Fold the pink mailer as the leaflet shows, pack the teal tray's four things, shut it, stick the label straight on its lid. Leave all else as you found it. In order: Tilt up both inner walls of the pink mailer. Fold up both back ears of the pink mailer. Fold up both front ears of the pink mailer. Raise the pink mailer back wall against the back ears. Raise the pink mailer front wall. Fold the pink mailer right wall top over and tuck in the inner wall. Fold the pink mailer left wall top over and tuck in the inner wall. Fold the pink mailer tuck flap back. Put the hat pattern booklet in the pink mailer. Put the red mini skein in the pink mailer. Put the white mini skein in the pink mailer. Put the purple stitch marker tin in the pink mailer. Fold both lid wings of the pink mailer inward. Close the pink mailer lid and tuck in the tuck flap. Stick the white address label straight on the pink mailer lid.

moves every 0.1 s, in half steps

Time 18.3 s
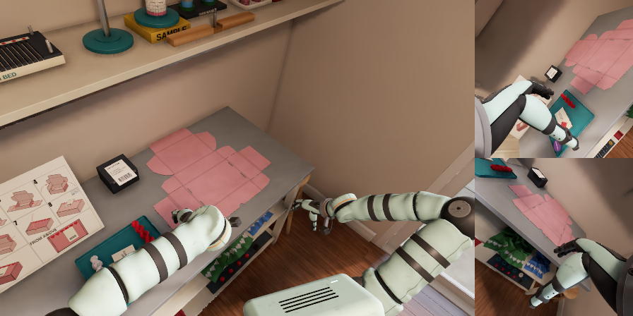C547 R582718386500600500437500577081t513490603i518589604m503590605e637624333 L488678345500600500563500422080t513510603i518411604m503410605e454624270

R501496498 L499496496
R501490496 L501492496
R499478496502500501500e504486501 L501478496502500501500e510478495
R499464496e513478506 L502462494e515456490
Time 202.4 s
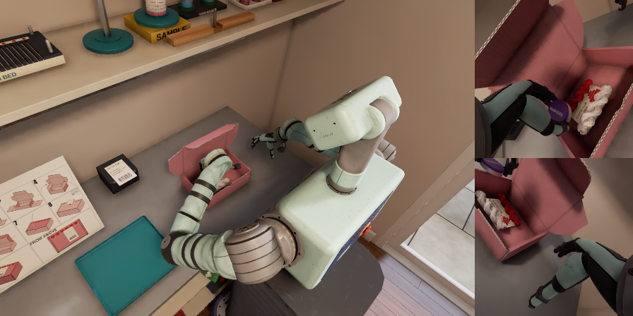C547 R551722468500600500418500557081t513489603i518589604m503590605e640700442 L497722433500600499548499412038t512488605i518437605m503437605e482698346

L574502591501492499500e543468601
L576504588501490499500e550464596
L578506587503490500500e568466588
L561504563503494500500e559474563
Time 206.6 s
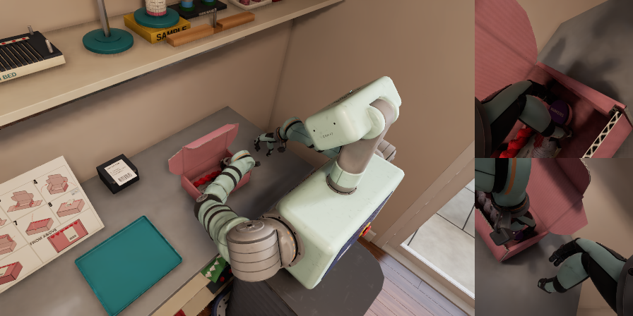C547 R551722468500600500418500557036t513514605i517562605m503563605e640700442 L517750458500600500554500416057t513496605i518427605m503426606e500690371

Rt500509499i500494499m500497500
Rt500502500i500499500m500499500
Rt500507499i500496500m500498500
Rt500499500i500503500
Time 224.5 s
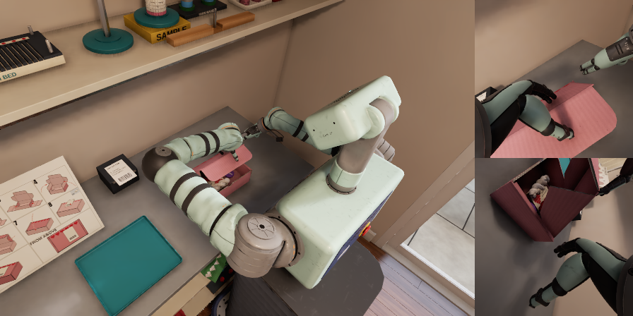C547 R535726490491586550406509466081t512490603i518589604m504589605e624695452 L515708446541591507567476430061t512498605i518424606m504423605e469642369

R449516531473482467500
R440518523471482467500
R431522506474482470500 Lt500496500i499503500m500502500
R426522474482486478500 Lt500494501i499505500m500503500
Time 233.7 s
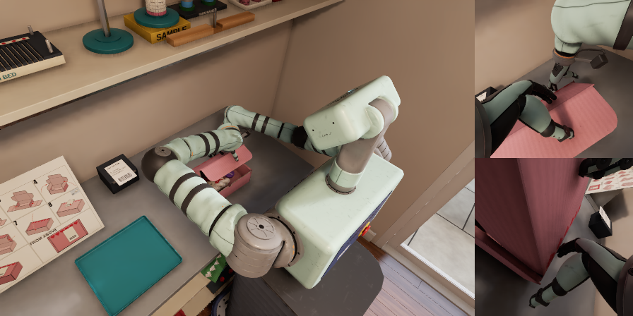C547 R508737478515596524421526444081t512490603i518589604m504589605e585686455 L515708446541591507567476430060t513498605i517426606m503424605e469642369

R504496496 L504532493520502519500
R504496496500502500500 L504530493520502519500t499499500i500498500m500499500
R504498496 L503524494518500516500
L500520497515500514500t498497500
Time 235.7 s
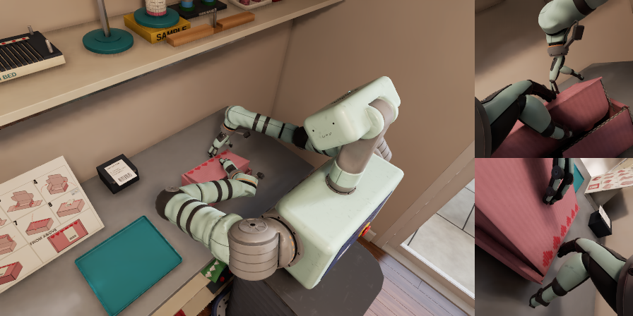C547 R508737478515596524420526445081t512490603i518589604m504589605e586686455 L517729444502587549563537432062t512497605i517424606m504420606e475675364

Lm499506500
Ri502500499 L499500499t499495500m500507500
Ri502499500
Ri501498500 Lt500495500m500507499
Ri501498500 Lm500507499
Ri501497501 Lm500508499
Ri501496501
Ri501494502
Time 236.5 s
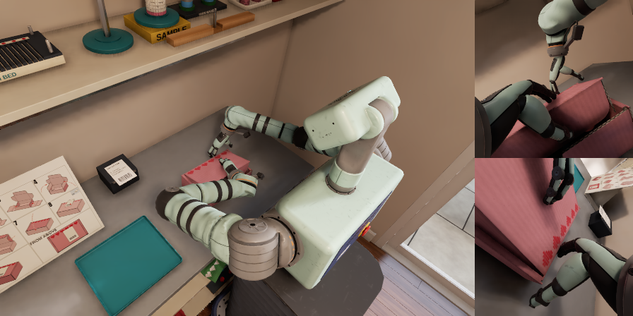C547 R508737478515596524421526445081t512490603i518584605m504589605e586686455 L517729444501587549563538432062t512498604i517424606m504422605e475675364

Lm500508500
Ri500495501
hold
Ri500497501 Lt500494501m499508500
hold
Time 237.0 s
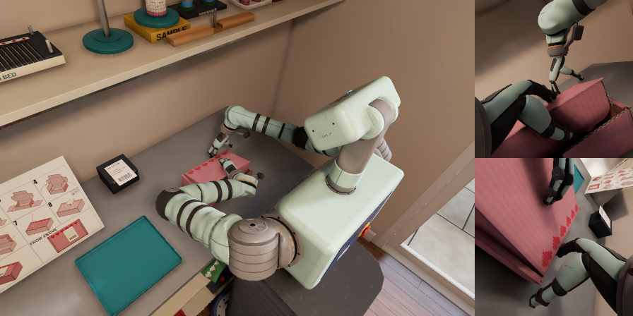C547 R508737478515596524421526445081t512490603i517580606m504589605e586686455 L517729444501587550563538432062t512498604i517424606m504423605e475675364

Lm499509500
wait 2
Lt501493500
Ri501499500 Lm500509499
Ri501500500
hold
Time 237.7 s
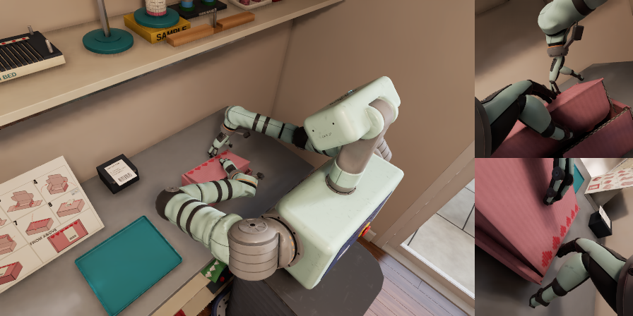C547 R508737478515596524421526445081t512490603i517579606m504589605e586686455 L517729444501587550563538432062t512498604i517424606m504423605e475675364

hold
Ri501501499
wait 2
Ri501499501 Lt501493501
Lm499509499
Ri501498501
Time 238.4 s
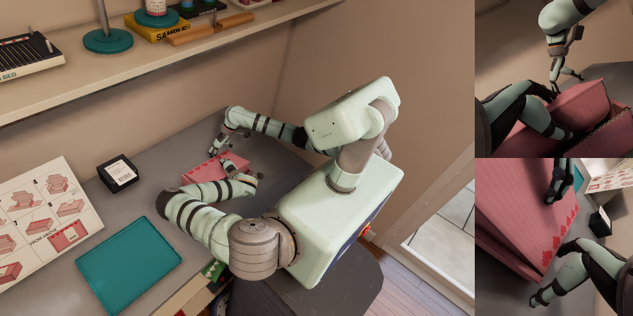C547 R508737478515596524421526445081t512490603i517580606m504589605e586687455 L517729444501587550563538432062t513498605i517424606m504423605e475675364

Ri501500500 Lt501492500
hold
hold
Ri501501499
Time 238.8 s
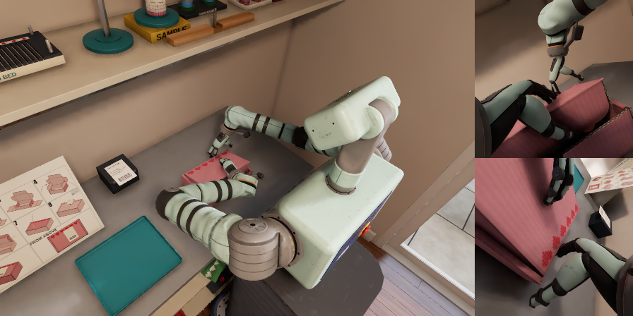C547 R508737478515596524421526445081t512490603i518580606m504589605e586687455 L517729444501587550562538432061t512497604i517424606m503423605e475675364

hold
Ri501501500
hold
Ri501500500
Lt502494501
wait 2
Ri501500500
Lt501494500
Ri500499500
hold
Ri500499501 Lt502494500m500509500
Ri501499501
Ri501498501
hold
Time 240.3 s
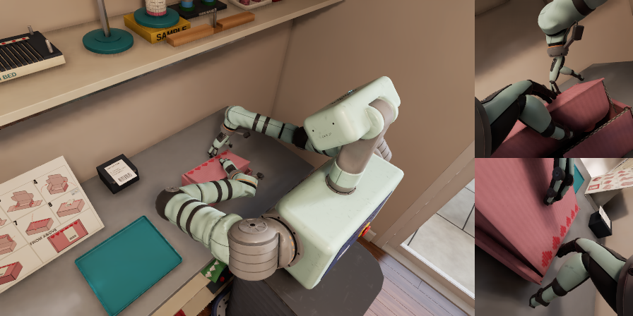C547 R508737477515596524421526445081t512490603i517579606m504589605e586687455 L517729444501587550562538432061t513498605i517424606m504424605e475675364

Ri501499500 Lt501494500
hold
hold
Ri501500500
Lm499508500
hold
hold
Ri500501500 Lm499508499
hold
hold
hold
Ri501500500
Lt500495501
hold
Ri501501500
hold
hold
Lt501495500
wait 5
L505500491
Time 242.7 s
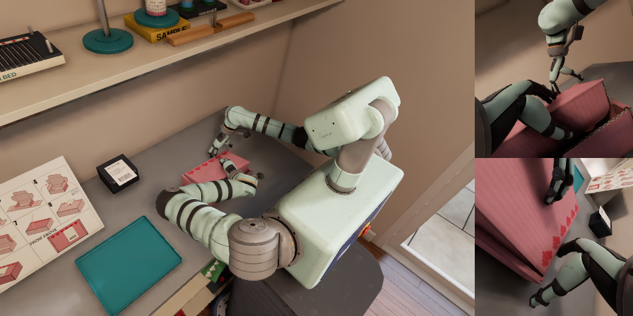C547 R508737478515596524421526445081t512490603i517581606m504589605e586687455 L517729444501587550563538432061t512498605i517424606m503424605e475675364

L511500486m500507500e504518490
L514500483e504526484
Ri500506499 L514500485497498497500m500509500e504522487
Ri500508498 L510500490483498492500t501495500
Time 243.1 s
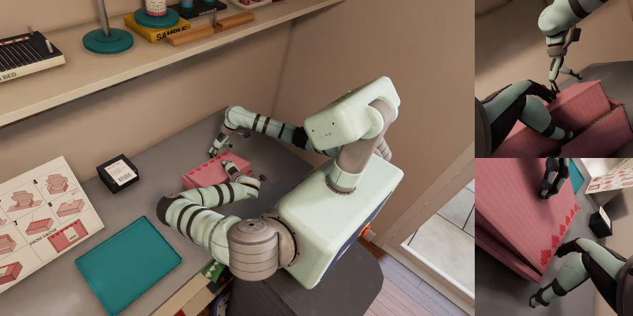C547 R509738477515596524421526445081t512490603i518582606m504589605e586687455 L519729441501587549563537432062t513497605i517424606m503422605e476680362

L504500496468496487500
L503502500461496486500
L503506500460498484500
L503506500461498486500t500499500e505472524
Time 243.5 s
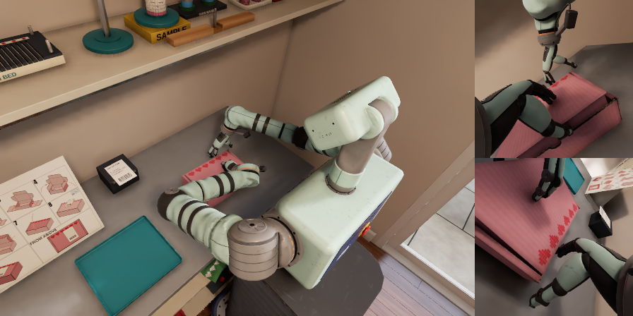C547 R509738478515596524421526445081t512490603i518587605m504589605e586687455 L520730440509596524567512427056t514494605i517424606m503427605e476676365

L503506500467498488500t499501500
L503508500481500494500t499503500m500502500
L501510499t499504500m499500500
L501506496499500499500m500498500
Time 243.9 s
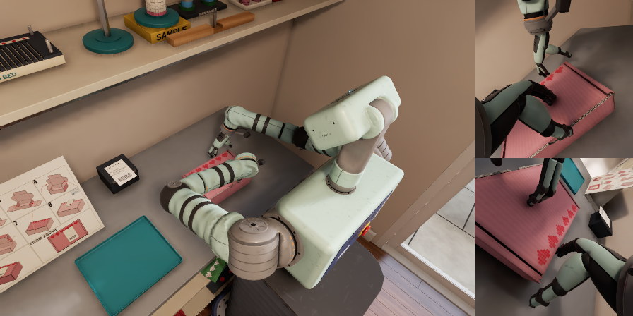C547 R509738478515596524421526445081t512490603i518587605m504589605e586686455 L521732440514599509568497426056t513496605i517424606m503429605e478673368

Lm500497500
Lm500497500
Lt500501500m500497501
Lm500496501
Lm500495501
L499500499
Lm500494501
Lm500493501
hold
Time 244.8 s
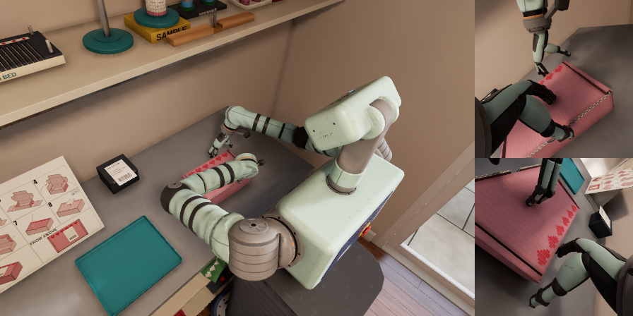C547 R509737477515596524421526445081t512490603i518587605m504589605e586686455 L521733440515598509568496427060t513498605i517424606m503427605e478674368

R506488514500504500500 L496482496m500492501
R516470548499512501500 L490444490m500492500
R530458567494524503500 L474426475500502503500m500499500e460456484
R544456561493534504500 L450446451499506504500m500503500e442458459
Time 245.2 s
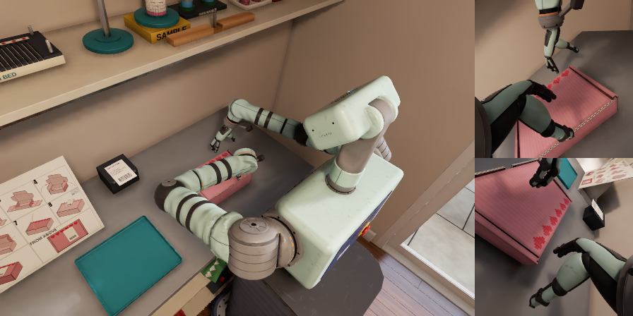C547 R512733487516597520415524452081t512490603i518587605m504589605e588683458 L518723438514599509567497426063t513498605i517424606m503419606e473668366

R554458545495540506500 L433472431497508506500m500504500e436470434
R556460534495544506500 L425486422497508506500e438478420
R554466518495544506500 L423494422497506506500e443476414
R552476500496542507500 L423500422497506506500
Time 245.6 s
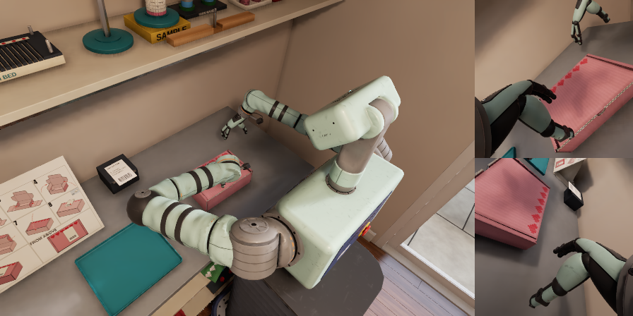C547 R522725494517598512405519477081t512490603i518587605m504589605e602683462 L504720424511599507564498423062t513498605i517424606m503423606e459663350

R552482483497542509500 L423500425496508507500
R553486467497542509500e577526485 L424500423495508506500
R552490453498542511500 L425500425495506506500
R553494443498542511500 L425502425497506506500
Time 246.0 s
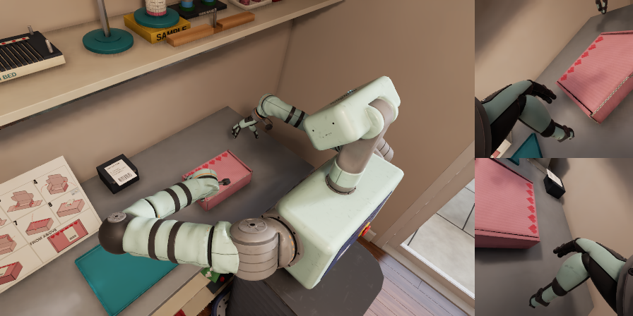C547 R535722488511599505401511512081t512490603i518587605m504589605e620688459 L485720406507600503559499419062t513498605i517424606m503423606e451657328

R552496439499542510500 L424500426497508506500e488460404
R550496438499542510500 L424500426496508507500e496456411
R552496436496542510500 L424500426496506507500e501454414
R552496436496542510500 L424502426497506506500
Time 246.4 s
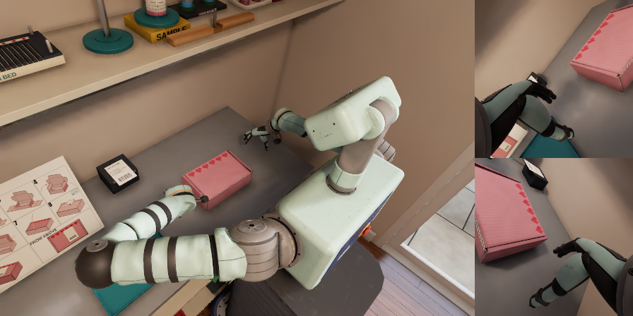C547 R546721474504600501410503543081t512490603i518587605m504589605e636693450 L468721390502600501554500416062t513498605i517424606m503423606e450648307

R542496449499534507500 L440500441499506504500
R522498474500518503500 L471498470
L494498492499500501500
hold
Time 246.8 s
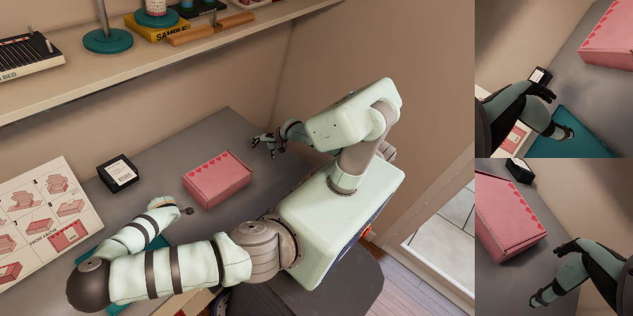C547 R551721467500600501418500557081t512490603i518587605m504589605e642696445 L460721381500600501552500414062t513498605i517424606m503423606e452643298

hold
hold
hold
L504496498
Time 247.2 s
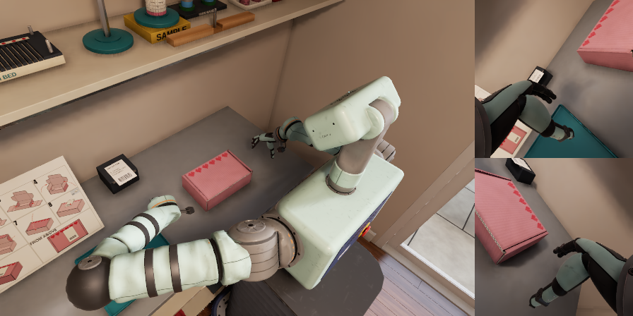C547 R551722468501600500418500557081t512490603i518587605m504589605e641696445 L460721382500600500552500415062t513498605i517424606m503423606e452643298

L504498498
L503498500
hold
hold
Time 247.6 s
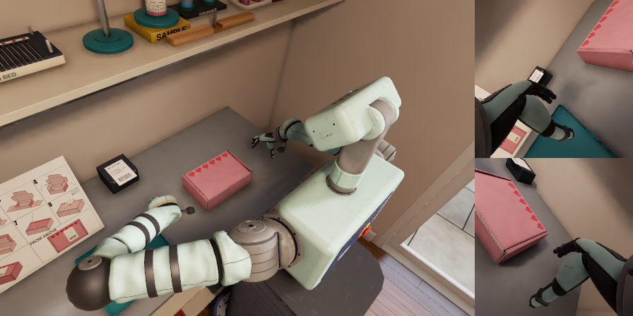C547 R551721468501600500418500557081t512490603i518587605m504589605e641696445 L460721382500600500552500415062t513498605i517424606m503423606e452644299

hold
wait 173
Li500499500m500501500
Lt500503500i499496500m500509499
Lt500507500i498492500m500527487
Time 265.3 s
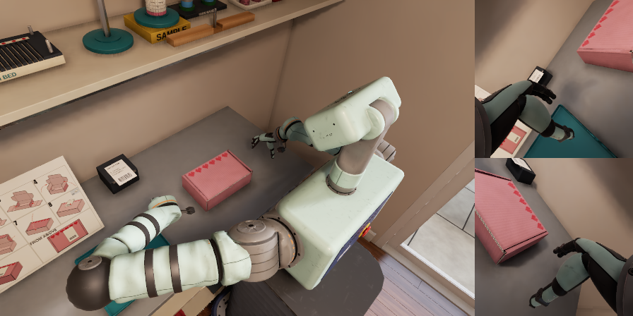C547 R551721468501600500418500557081t512490603i518587605m504589605e641696445 L460721382500600500552500415062t513499605i517422606m503428605e452644299

Lt500511499i496489499m501538467
Lt500510498i496491498m502529462
Lt500506499m501514472
hold
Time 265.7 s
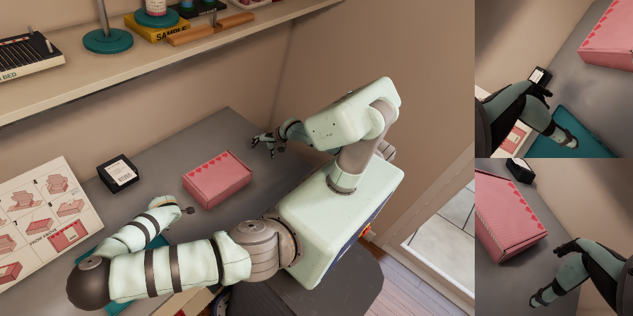C547 R551721468501600500418500557081t512490603i518587605m504589605e641696445 L460721382500600500552500415060t513509603i513412604m505462569e452644299

Lm500501494
hold
hold
hold
hold
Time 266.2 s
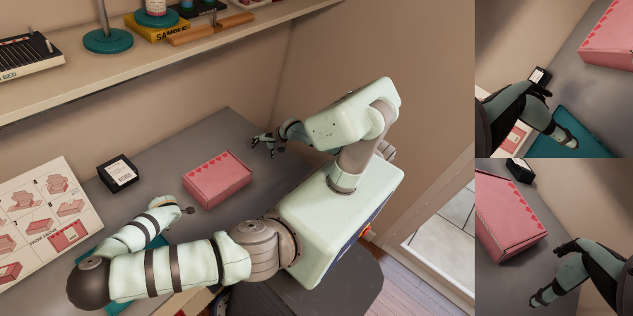C547 R551721468501600500418500557081t512490603i518587605m504589605e641696445 L460721382500600500552500415060t513510603i513411604m505463563e452644299

L486496517514496511500t500492501i500504501
L469496536528492523500t500486501i500510501
L465498544535492527500t500485501i500512501
L463498545536490529500t500488500i500510500
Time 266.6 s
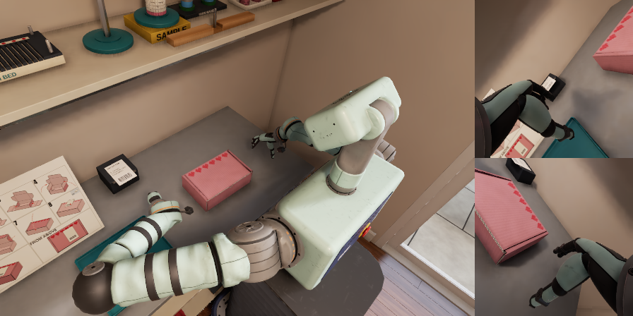C547 R551721468501600500418500557081t512490603i518587605m504589605e641696445 L453721390484597519554525420041t513497605i513423606m505463563e452651299

L462498544536490529500t500489500i500510500
L462500544538490530500t500487500i500511500e509562517
L463500545538490530500t500494500i500511500e512566522
L465502546536492529500t500497500i500509500
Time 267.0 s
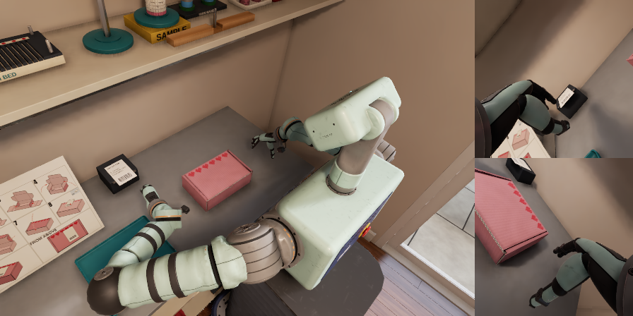C547 R551721468501600500418500557081t512490603i518587605m504589605e641696445 L444721401463583542551556435024t513486605i513435606m505463563e454664302

L462502546536492529500t500499500
L459504547535490530500t500498500
L460510548535490530500t500501500i500502500e529570551
L459518549535490527500t501494499i501507498m500500499e532566563
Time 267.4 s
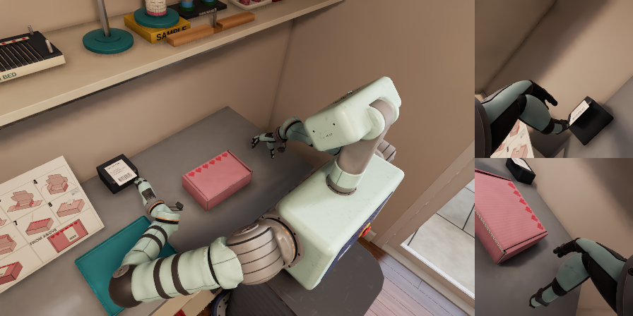C547 R551721468501600501418500557081t512490603i518587605m504589605e641696445 L435722411446563555542577453021t513485605i513439606m505463563e459679310

L460540548529492522500t500498500i500501500m501500500e538564574
L463556542519496515500t500498500i500499500
L478538526510498510500
hold
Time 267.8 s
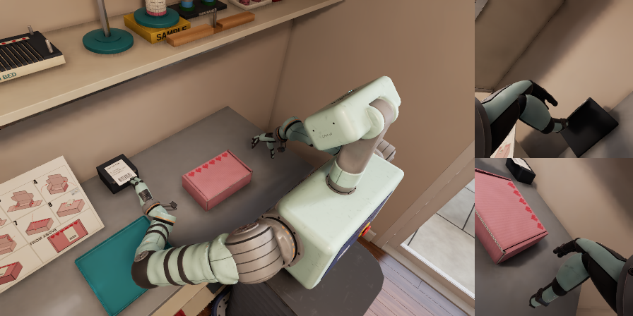C547 R551722468501600500418500557081t512490603i518587605m504589605e641696445 L427731420437547562534588467018t513483605i513440605m506463562e466690324

Lm499500500
hold
hold
hold
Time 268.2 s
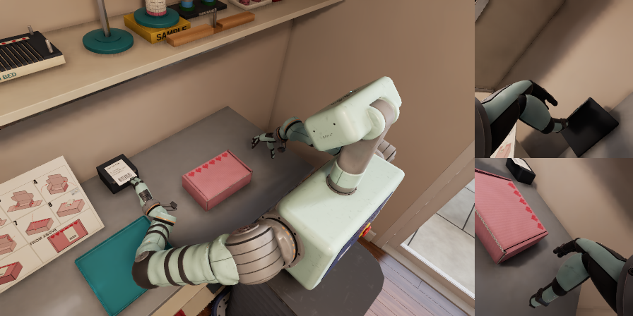C547 R551721468501600500418500557081t512490603i518587605m504589605e642696445 L427731420437547562533588467019t513483605i513439605m505463562e467690324

L500500500
L497500500
hold
L501496499
hold
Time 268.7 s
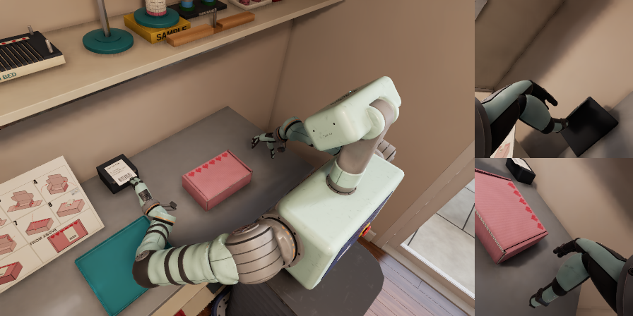C547 R551721468501600500418500557081t512490603i518587605m504589605e641696445 L427732420437547562533588467019t513483605i513439605m505463562e467690324

hold
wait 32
L479506522
L458514545
L460510542
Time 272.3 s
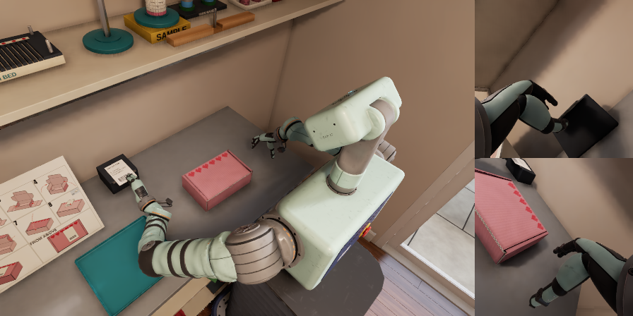C547 R551721468501600501418500557081t512490603i518587605m504589605e641696445 L421734426437546562533589468019t513483605i513439605m505463562e469691332

L473500526499500499500
L486496512
hold
hold
